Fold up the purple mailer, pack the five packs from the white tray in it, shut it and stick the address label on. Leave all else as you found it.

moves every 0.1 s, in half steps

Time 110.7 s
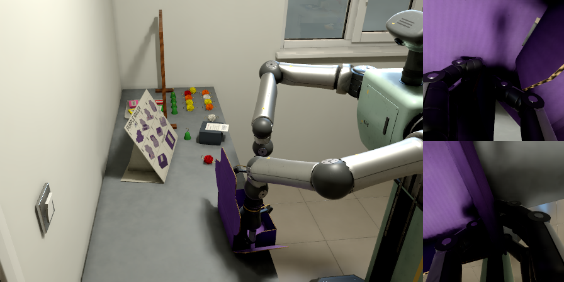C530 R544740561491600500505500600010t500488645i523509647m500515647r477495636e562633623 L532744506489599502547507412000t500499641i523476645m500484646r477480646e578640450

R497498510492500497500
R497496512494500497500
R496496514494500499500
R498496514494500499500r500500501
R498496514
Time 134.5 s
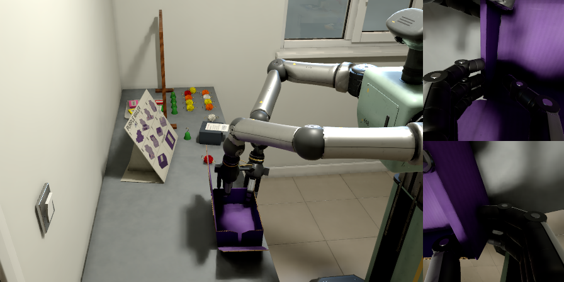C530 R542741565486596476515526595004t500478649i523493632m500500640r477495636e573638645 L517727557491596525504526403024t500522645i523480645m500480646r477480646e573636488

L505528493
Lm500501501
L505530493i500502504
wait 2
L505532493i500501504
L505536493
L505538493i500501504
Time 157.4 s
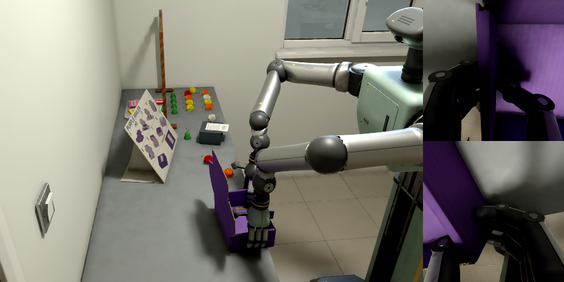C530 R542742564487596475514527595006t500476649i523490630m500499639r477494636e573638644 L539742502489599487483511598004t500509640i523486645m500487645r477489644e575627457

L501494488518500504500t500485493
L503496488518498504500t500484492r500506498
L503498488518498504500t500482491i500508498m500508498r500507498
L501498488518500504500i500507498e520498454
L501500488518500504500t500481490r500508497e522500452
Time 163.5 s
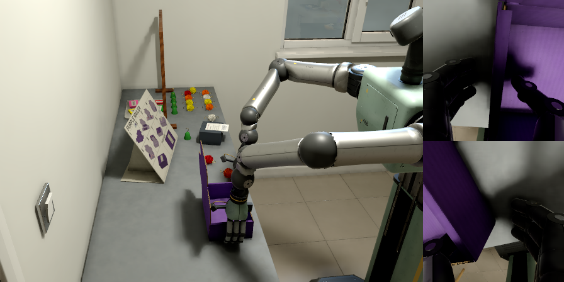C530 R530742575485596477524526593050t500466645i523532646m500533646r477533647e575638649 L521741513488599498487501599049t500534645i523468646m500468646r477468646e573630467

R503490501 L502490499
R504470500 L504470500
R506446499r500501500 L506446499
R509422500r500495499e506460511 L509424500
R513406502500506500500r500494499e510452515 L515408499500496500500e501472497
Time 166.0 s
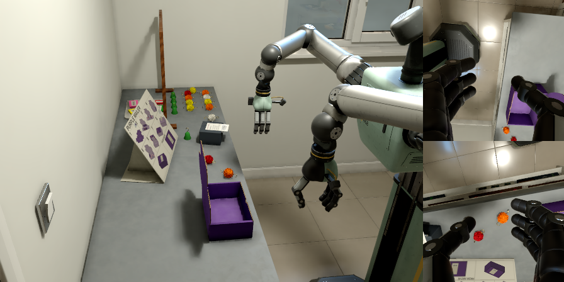C530 R554690617500600500504500400050t500465645i523532646m500533647r477533647e603608669 L574671468500600499401500487049t500534645i523467646m500468646r477468646e623584414

hold
hold
hold
hold
R504496503 L504496503
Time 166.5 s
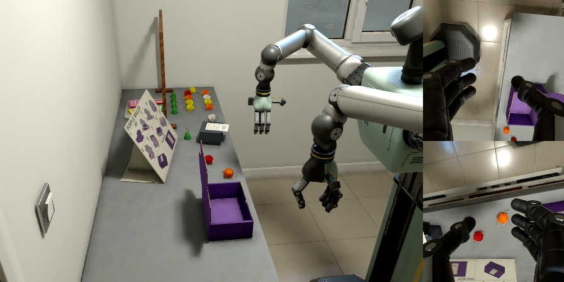C530 R554690617500600500503500400050t500465645i523532646m500533647r477533647e603607669 L574671468500600499401500488049t500534645i523467646m500468646r477468646e623584414

R505494502
R504496500
hold
hold
R502502499 L502504499
R503512501e498510496 L502514499e495514503
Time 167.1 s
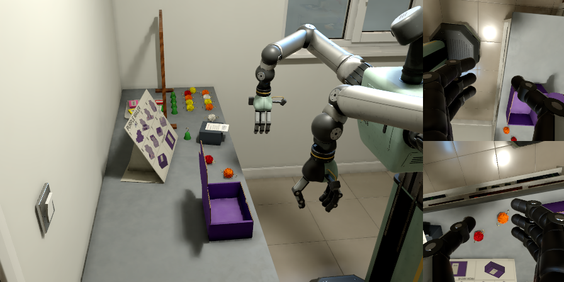C530 R554690617500600500504500400050t500465645i523532646m500533647r477533647e603607670 L574672468500600499401500488049t500534645i523467646m500468646r477468646e623584415

R503528501e498526496 L502528499e497528504
R502540499e496538497 L502540499e496540502
R502546499e496542497 L502546499e494544501
R502542499e496540497 L502544499e494542501
R504538498e497538499 L503538501e496540502
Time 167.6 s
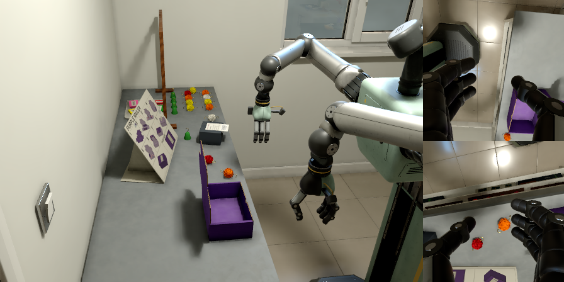C530 R554700617500600500504500400050t500465645i523532646m500533647r477533647e603617669 L574683468500600499401500488049t500534645i523467646m500468646r477468646e623594415

R504536500e497538499 L504536500e498540501
R503538501e496538497 L504538498e498540501
R502536499e496538497 L502536499e497538504
R502538499e496538497 L502538499e496540502
R502538499e496538497 L502538499e496540502
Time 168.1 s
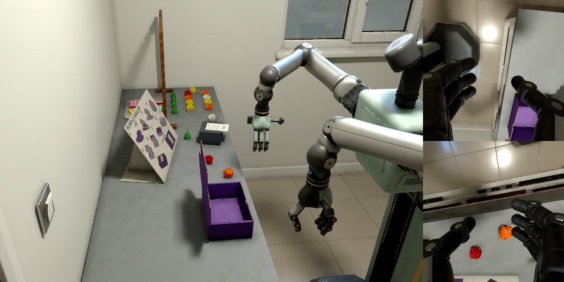C530 R554712617500600500504500400050t500465645i523532646m500533647r477533647e603628670 L574694468500600499401500488049t500534645i523467646m500468646r477468646e623604415

R502538499e496538497 L502538499e496540502
R502530499e499534498 L502530499e499536503
R503518501e499528498 L504520498e502528504
Le502512504
L503498501
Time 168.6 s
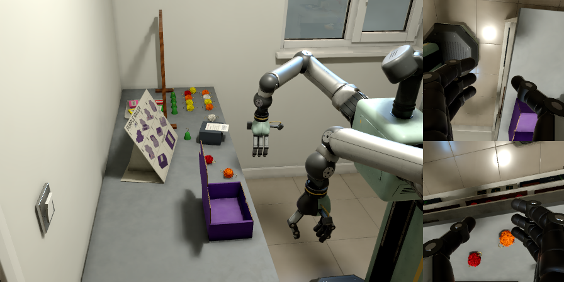C530 R554718617500600500504500400050t500465645i523532646m500533647r477533647e604636670 L574700468500600499401500488049t500534645i523467646m500468646r477468646e623612415

hold
hold
hold
B500499500
B499496501
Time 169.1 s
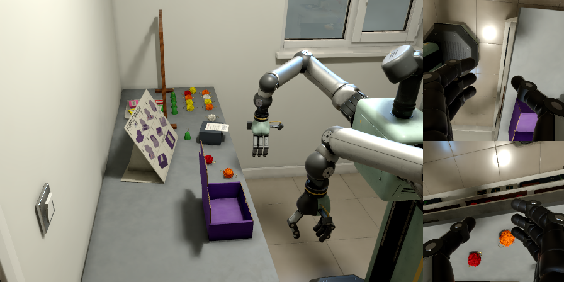C530 R554718617500600500504500400050t500465645i523532646m500533647r477533647e603636670 L574700468500600499401500488049t500534645i523467646m500468646r477468646e623612415

B499491503
R503500501 B498486506
B497481507
B496476509
B496472511
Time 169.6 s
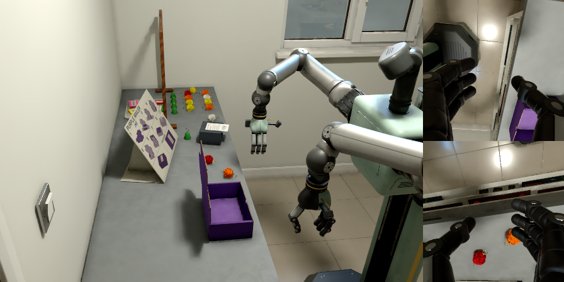C530 R552718624500600500506500400050t500465645i523532646m500533647r477533647e601636677 L576700476500600499401500485049t500534645i523467646m500468646r477468646e626612422

B495467512
B494462514
B494459515
B493454517
B493450519
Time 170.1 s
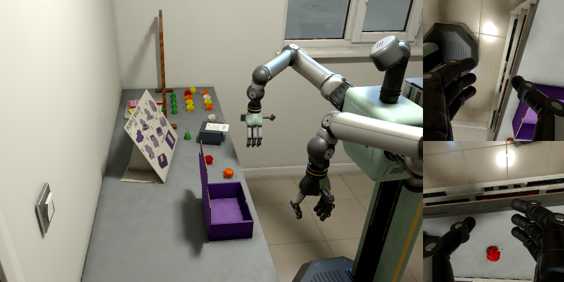C530 R548718640500600500512500401050t500465645i523532646m500533647r477533647e594636694 L580700493500600499402500479049t500534645i523467646m500468646r477468646e633612441

B492446521
B492444520
B492441521
B491437523
B491434525
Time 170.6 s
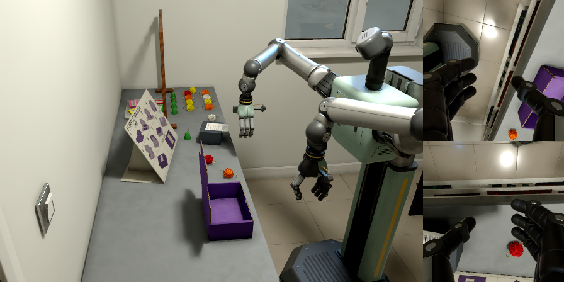C530 R541718659500600500519500402050t500465645i523532646m500533647r477533647e581636719 L584700515500600499404500472049t500534645i523467646m500468646r477468646e641612470

B491432526
B490430526
B490428526
B490428527
B490426528
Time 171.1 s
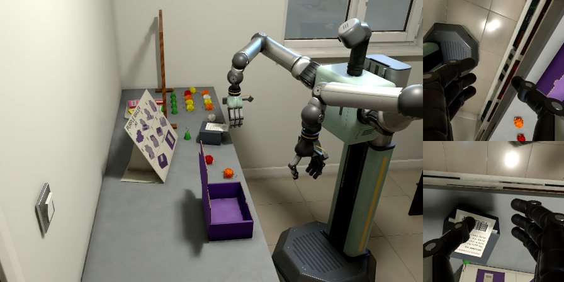C530 R529718685500600500529500404050t500465645i523532646m500533647r477533647e563636748 L586700546500600499407500463049t500534645i523467646m500468646r477468646e647612507

B490427527
B490425528
B490426528
B490427527
B490426527
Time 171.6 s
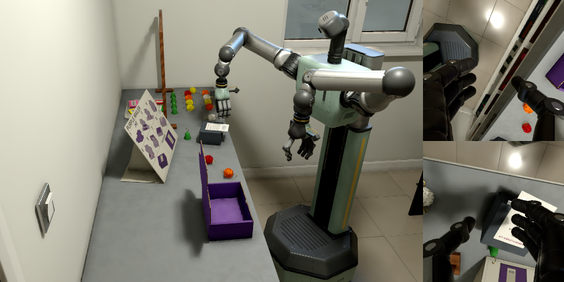C530 R512718712500600500540500408050t500465645i523532646m500533647r477533647e541636776 L585700581500600499412500452049t500534645i523467646m500468646r477468646e650612545

B490428527
B490429526
B490431526
B491433525
B491437524
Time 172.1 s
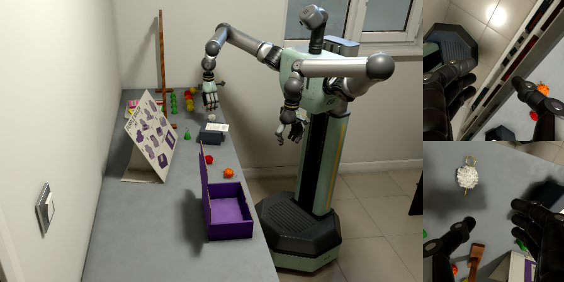C530 R496718734500600500548500413050t500465645i523532646m500533647r477533647e518636801 L581700611500600499417500444049t500534645i523467646m500468646r477468646e649612582

B491439523
B492442521
B492444521
B492448520
B493453517
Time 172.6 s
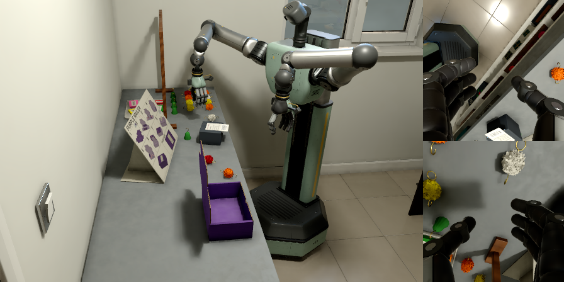C530 R481718751500600500555500417050t500465645i523532646m500533647r477533647e498636819 L576700634501600499422500438049t500534645i523467646m500468646r477468646e646612611

B494455516
B494459515
B495464514
B496469512
B496474510
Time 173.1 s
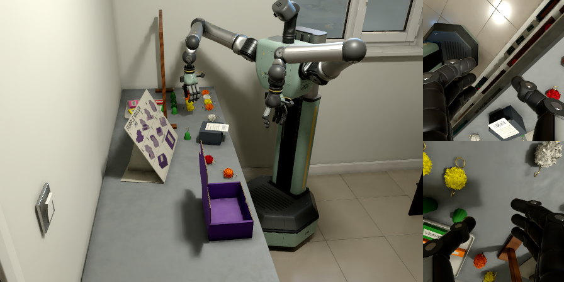C530 R470718761500600500559500420050t500465645i523532646m500533647r477533647e482636831 L571700649501600499425500434049t500534645i523467646m500468646r477468646e642612631

B496479508
B497483506
B498488504
B499493503
hold
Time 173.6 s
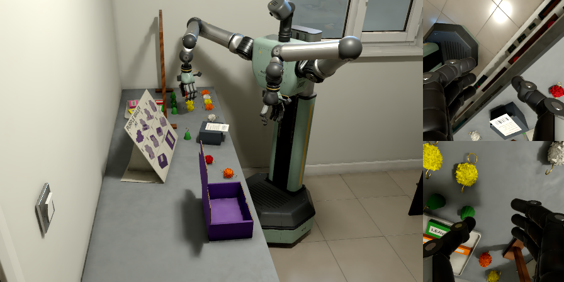C530 R466718764500600500561500421050t500465645i523532646m500533647r477533647e476636835 L569700655501600499426500432049t500534645i523467646m500468646r477468646e641612639

hold
hold
hold
hold
hold
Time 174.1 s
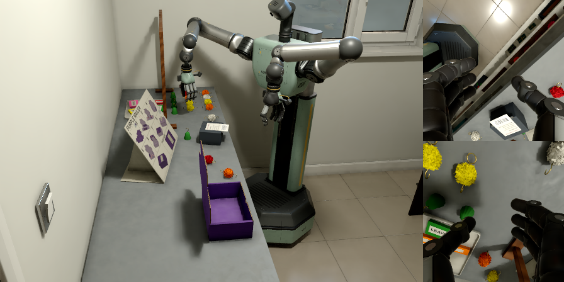C530 R467718764500600500561500421050t500465645i523532646m500533647r477533647e476636835 L570700654501600499426500432049t500534645i523467646m500468646r477468646e641612639

hold
hold
R465502506499506506500t500498500i500503500m500502500r500502500
R428504512499512510500t500494500i500507500m500506500r500506500
R416506514499512512500t500493500i500508500m500507500r500507500
R422506513498510514500
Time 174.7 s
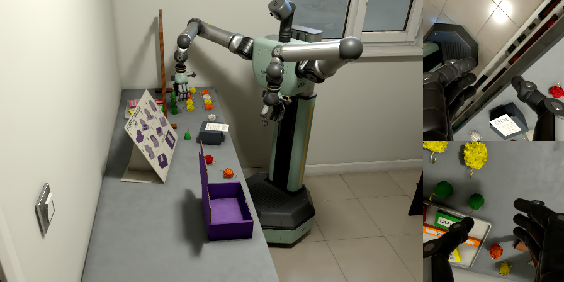C530 R454719765494600499556503417057t500462645i523537646m500537647r477537647e476637835 L570700654500600499426500432049t500534645i523467646m500468646r477468646e641612639

R428504512498510514500
R434504510498508514500e498498496
R434508510496508514500e498498496
R433510508496508514500
R433514508497506512500
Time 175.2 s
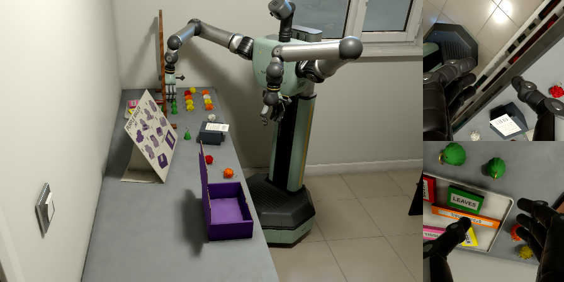C530 R435721768483598498548507413063t500459645i523540646m500540646r477540647e476638835 L570700654500600499426500432049t500534645i523467646m500468646r477468646e641612639

R435520508495506509500
R438526511495506509500
R440532511497506510500
R442532511497504508500e489528489
R440528511497504506500e488530484
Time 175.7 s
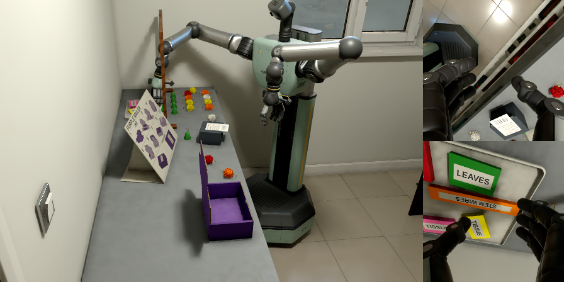C530 R417729770476597495543507410063t500459645i523540646m500540646r477540647e474643833 L570700654500600499426500432049t500534645i523467646m500468646r477468646e641612639

R436524513496506498500e485522472
R437516509497504492500e480506449
R451508504501504488500
R464500502504502486500
R470500500504502484500
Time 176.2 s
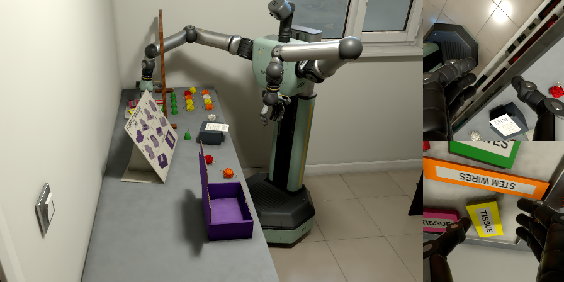C530 R401733772484599496540503409063t500459645i523540646m500540646r477540647e469645820 L569700654501600499426500432049t500534645i523467646m500468646r477468646e641612639

R470502502504502484500
R468504502504502484500
R470502500504502486500
R482496498503500492500
R496494498
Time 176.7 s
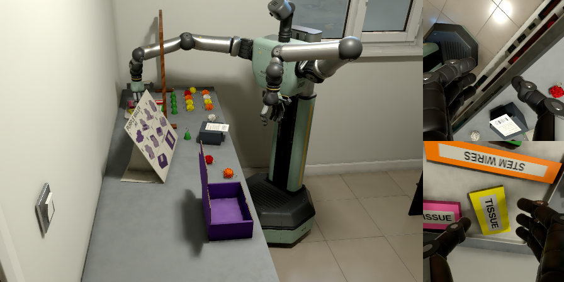C530 R393734772497600499540501408063t500459645i523540646m500540646r477540647e466649795 L569700654501600499426500432049t500534645i523467646m500468646r477468646e641612639

hold
hold
hold
hold
hold
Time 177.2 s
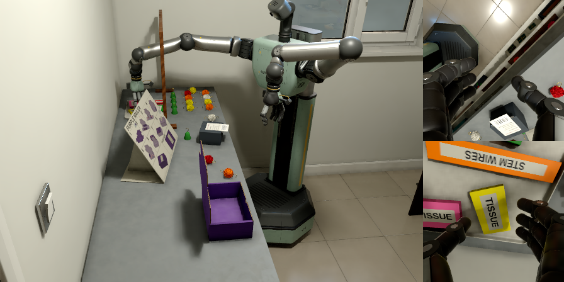C530 R393734772497600500540501408063t500459645i523540646m500540646r477540647e466649795 L569700654501600499426500432049t500534645i523467646m500468646r477468646e641612639

hold
R506496501
hold
R504498500
hold
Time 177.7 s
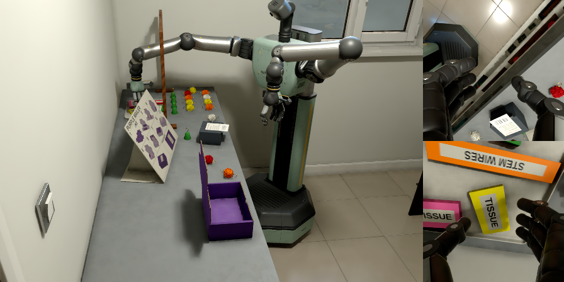C530 R393733772496600500540501408063t500459645i523540646m500540646r477540647e466649795 L570700654501600499426500432049t500534645i523467646m500468646r477468646e641612639

R504504502500496498500
R507516509500484496500
R509528513500480496500
R507532511500486496500
R505530507500492498500
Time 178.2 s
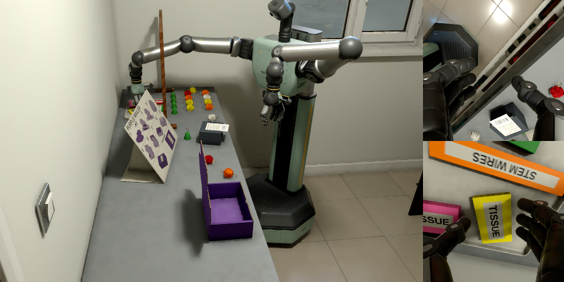C530 R394739774500600500550500413063t500459645i523540646m500540646r477540647e466652793 L570700654501600499426500432049t500534645i523467646m500468646r477468646e641612639

R504524502
R504514500
R504504500
hold
hold
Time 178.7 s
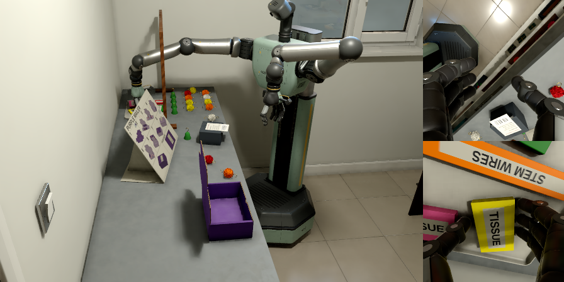C530 R394743774500600500551500414063t500459645i523540646m500540646r477540647e466655792 L570700654500600499426500432049t500534645i523467646m500468646r477468646e641612639

Rt500503500i500497500m500497500r500497500
Rt500505500i500495500m500495500r500495500
hold
Rt500505500i500495500m500495500r500495500
Rt500505500i500495500m500495500r500495500
Rt500505500i500495500m500495500r500495500
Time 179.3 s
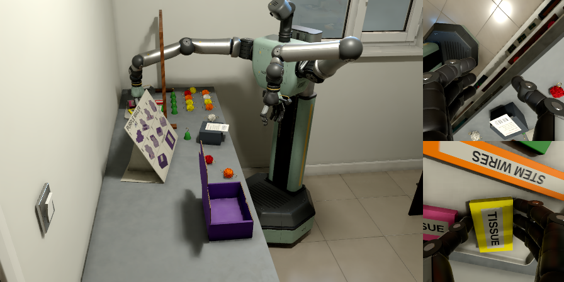C530 R394743774500600500551500414053t500463645i523534646m500534647r477535647e466655792 L570700654500600499426500432049t500534645i523467646m500468646r477468646e641612639

Rt500501500i500495500m500499500r500495500
Ri500501500r500495500
Rt500503500i500499500m500499500r500499500
Rt500509498i500497499m500496499r500497499
Rt500514497i500493499m500493499r500495499
Rt500515497i500493499r500494499
R504498500i500492499m500492499r500493499
R504494500
